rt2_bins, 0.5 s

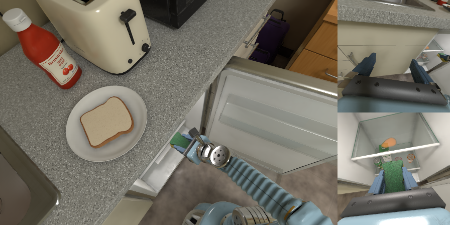R 399 -346 605, 74 -14 -66, -17 -99 2, 46. L 325 246 846, 82 -36 -45, -41 -91 -1, 94. Camera 282 -153 1317, 28 -36 -89, -88 -46 -9

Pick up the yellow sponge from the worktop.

0 173 140 109 128 122 122 132 128 128 128 128 128 128 0
